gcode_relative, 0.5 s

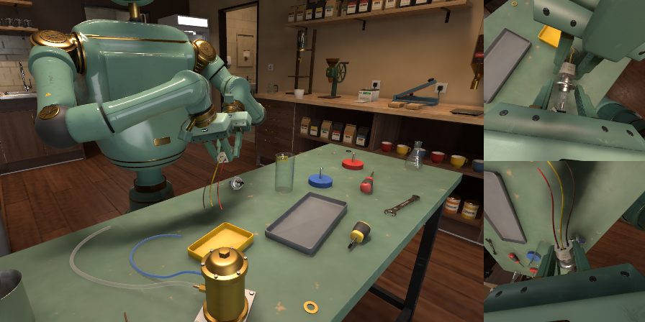R 436 38 147, 3 42 -91, -86 -45 -23, 31. L 418 71 147, 35 -45 -82, -87 -48 -10, 42. Base. Camera 995 -403 392, -69 64 -34, 68 74 0

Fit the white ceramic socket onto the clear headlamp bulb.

T1 G91 G1 X-2.8 Y5.3 Z0.1 A-0.4 B-0.5 C1.7 S0.0
T2 G91 G1 X0.0 Y0.0 Z0.0 A0.0 B0.0 C0.0 S32.3
